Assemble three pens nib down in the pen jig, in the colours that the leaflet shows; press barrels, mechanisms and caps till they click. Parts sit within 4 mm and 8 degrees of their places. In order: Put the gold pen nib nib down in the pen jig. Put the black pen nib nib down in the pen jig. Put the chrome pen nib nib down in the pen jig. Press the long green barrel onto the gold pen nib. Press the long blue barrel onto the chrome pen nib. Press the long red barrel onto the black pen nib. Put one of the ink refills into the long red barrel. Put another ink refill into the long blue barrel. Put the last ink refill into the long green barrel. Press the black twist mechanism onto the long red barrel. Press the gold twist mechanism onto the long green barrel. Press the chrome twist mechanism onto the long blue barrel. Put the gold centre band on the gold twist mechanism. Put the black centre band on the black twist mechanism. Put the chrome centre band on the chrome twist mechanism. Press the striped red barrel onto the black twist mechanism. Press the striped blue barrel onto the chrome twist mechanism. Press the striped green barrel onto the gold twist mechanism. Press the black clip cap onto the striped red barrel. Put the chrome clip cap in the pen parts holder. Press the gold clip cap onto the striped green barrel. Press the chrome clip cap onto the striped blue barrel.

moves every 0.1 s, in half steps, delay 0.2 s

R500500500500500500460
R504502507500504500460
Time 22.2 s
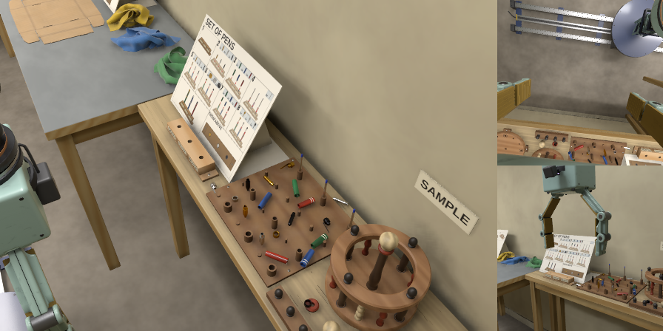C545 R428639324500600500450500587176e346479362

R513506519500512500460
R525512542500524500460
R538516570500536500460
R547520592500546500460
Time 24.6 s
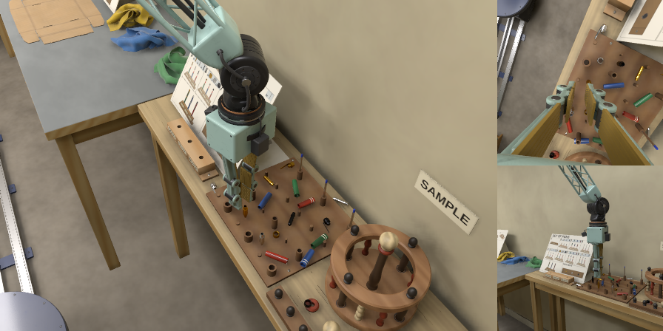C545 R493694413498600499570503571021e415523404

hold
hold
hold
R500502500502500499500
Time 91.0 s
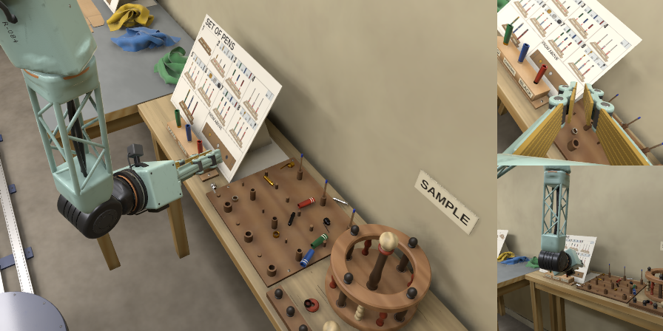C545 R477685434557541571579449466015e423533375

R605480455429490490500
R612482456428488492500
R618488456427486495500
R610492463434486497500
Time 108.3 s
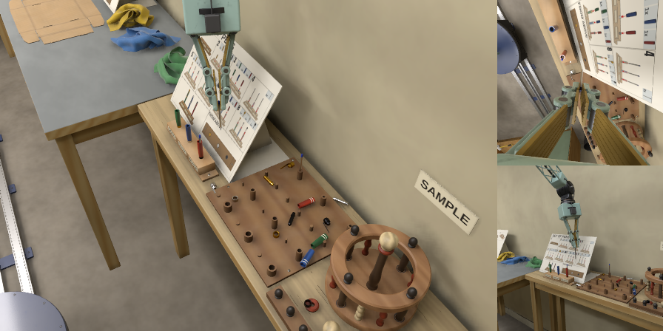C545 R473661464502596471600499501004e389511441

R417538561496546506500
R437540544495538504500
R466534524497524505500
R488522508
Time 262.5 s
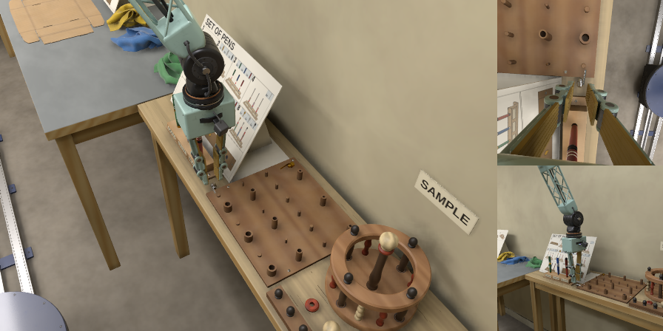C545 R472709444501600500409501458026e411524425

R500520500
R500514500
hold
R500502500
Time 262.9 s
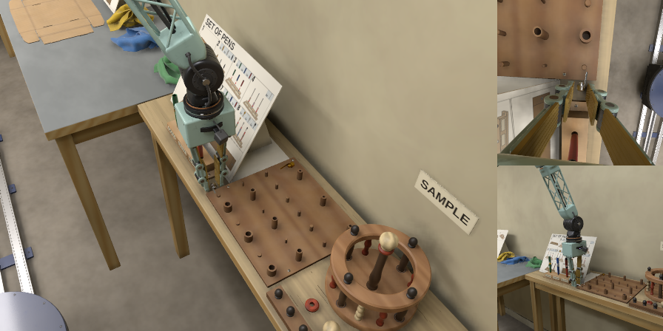C545 R472713444501600501409501459026e413527425

R500502500500500500474
hold
hold
hold
hold
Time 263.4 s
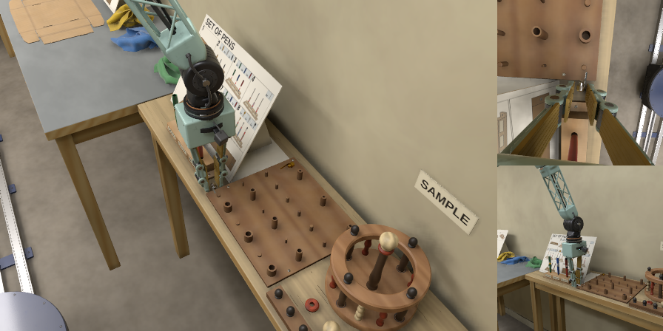C545 R472714444501600500409501459014e413527425

hold
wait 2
R500492500
R500482500
R498464501
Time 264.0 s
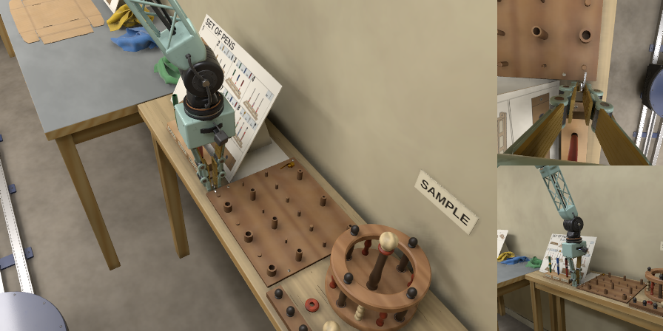C545 R472713444501600501409501459013e413527425

R503452495
R517440475
R539436451
R554448427501502502500
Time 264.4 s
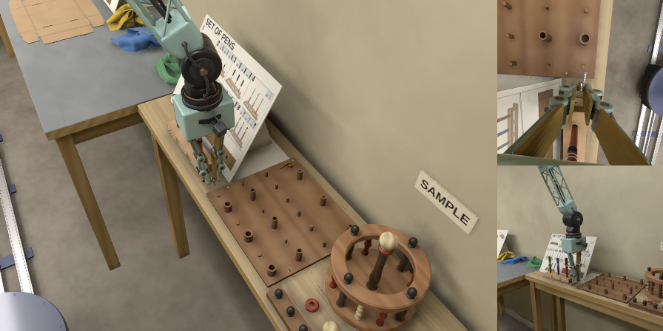C545 R473703443502600500409502459013e408521423

R565462415
R570480407
R572490405498502501500
R572500405
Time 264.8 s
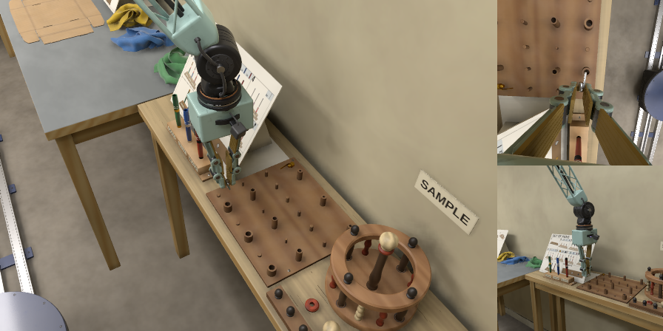C545 R486694425500600502409501459013e410520409

R572508405
R570520405497502497500
R568532408
R565548415499504496500
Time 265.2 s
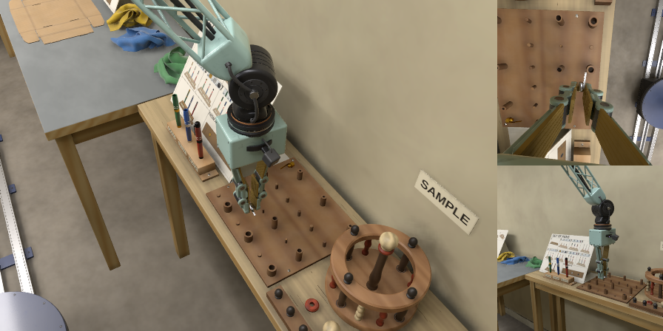C545 R501696405499600502408500460013e419527397

R558560426
R534560455
R511550484
R500532500
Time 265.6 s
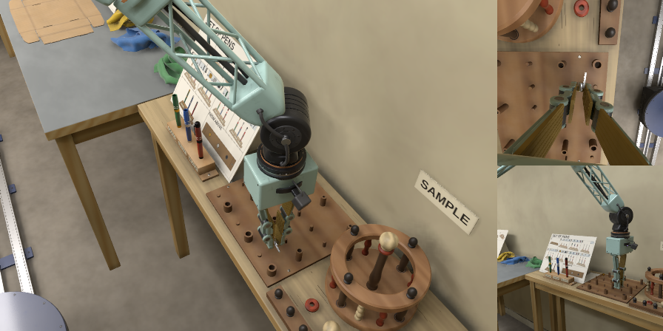C545 R512707390499600503408500462013e428539387

R499522503497500497510
R499508503497500499509
hold
hold
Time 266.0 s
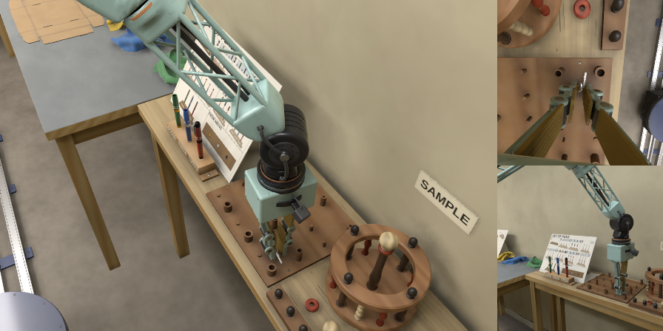C545 R512711390501600501407501462020e430541388

hold
hold
R500494500
R500486500
R500472500
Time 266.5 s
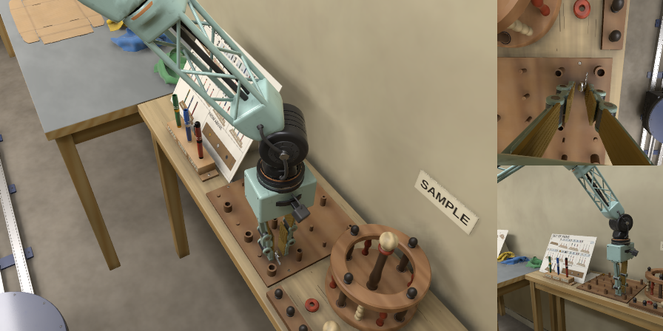C545 R512711390501600501407501462022e430541389

R500464500500500500504
R497466499501500502500
R496476499
R497490499
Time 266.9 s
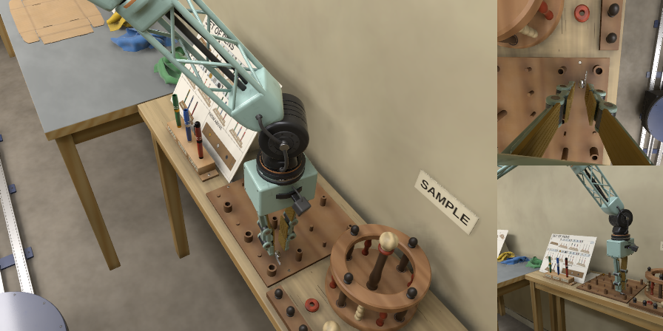C545 R511704390501600501407501462023e427537388

hold
hold
R500500500
hold
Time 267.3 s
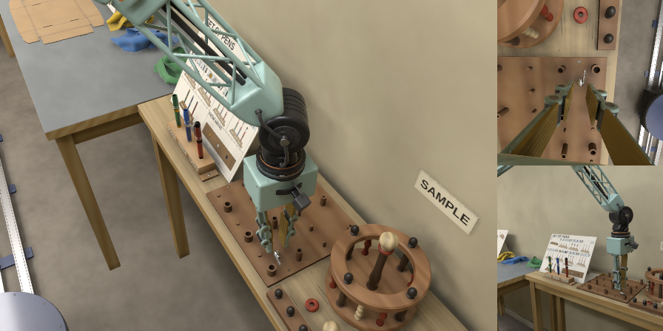C545 R511703390500600501407501462026e426536388

hold
hold
R500514500498498501500
R500530500
R501538502
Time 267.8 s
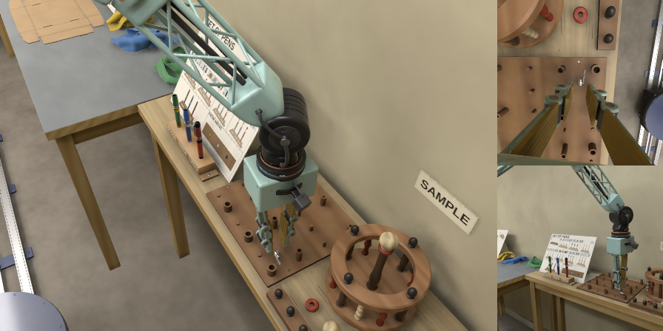C545 R511704390500600500408500462026e427537388

R500532500
R500522500
R500514500
R500506500
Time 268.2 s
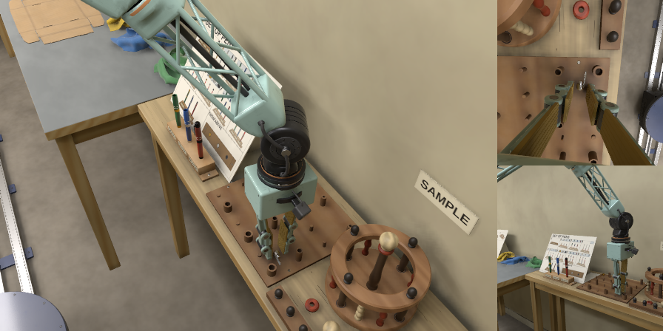C545 R511711390500600500408500461026e430541389

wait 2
R500500500500500500490
R500500500500500500490
R500500500500500500490
R500500500500500500476
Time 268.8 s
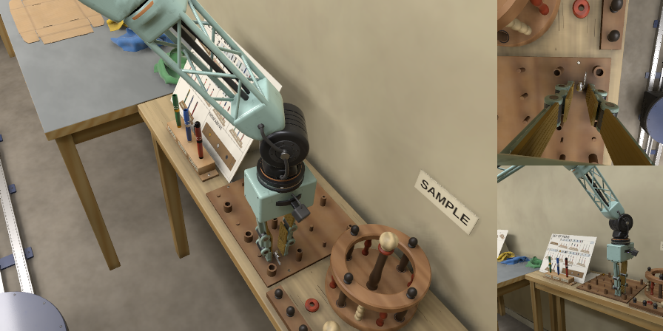C545 R511711390500600500408500461026e430541389

hold
hold
hold
hold
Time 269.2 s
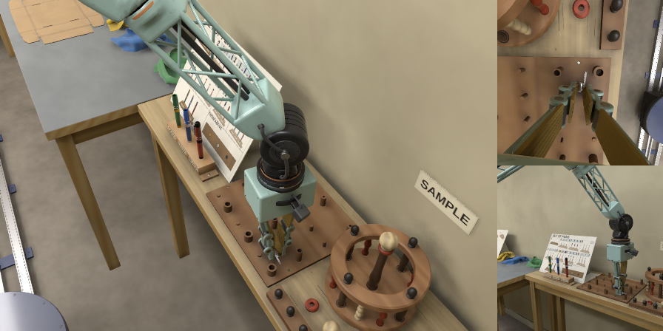C545 R511711390500600500408500461013e430541389

R500494500
R500486500
R500470500
R501462502500502500500
R503478501500504500500
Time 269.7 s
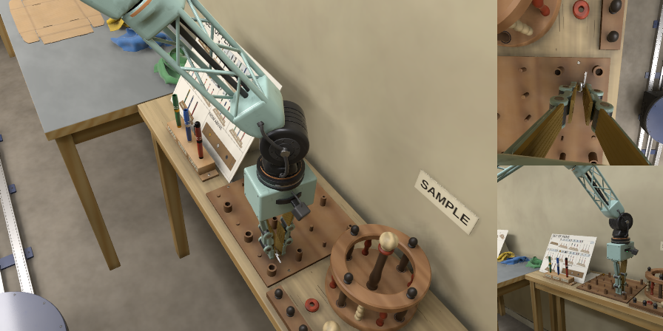C545 R511708390500600500408500461013e428539389

R505504503501506502500
R504526501501506502500
R501532502
R500528500
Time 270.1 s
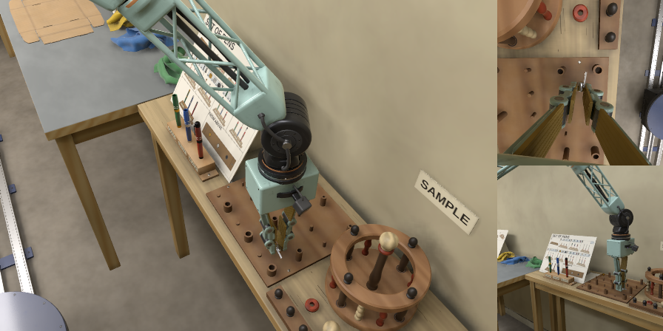C545 R512707390499600500406499465013e429539389

R500516500499500498510
R500506500499500498508
hold
hold
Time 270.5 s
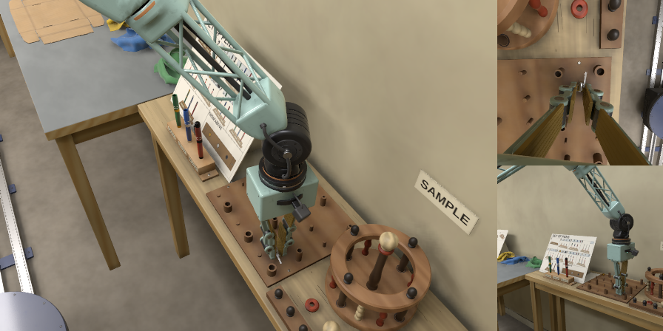C545 R512711390500600500406500465017e430542389

hold
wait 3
R500492500
R501480502
R501452516503500501500
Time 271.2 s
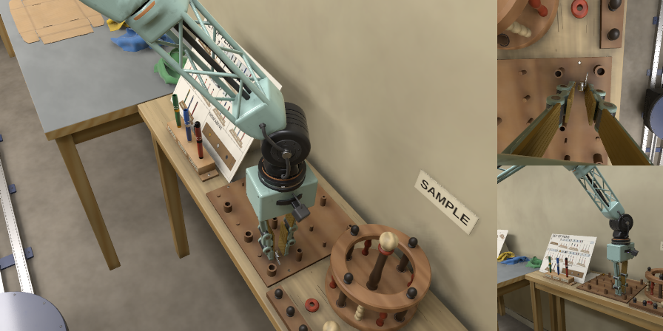C545 R512711390500600500406500465022e430541389

R506430536505500503524
R511424570509500503500
R514436599513500506500
R516458619513502508500
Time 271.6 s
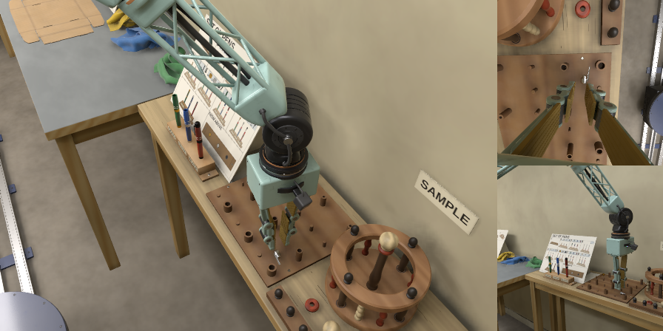C545 R513700396500600502406501465022e425535392

R518478629515502508500
R519498633516500505500
R521508632516500505500
R520520630517502507500
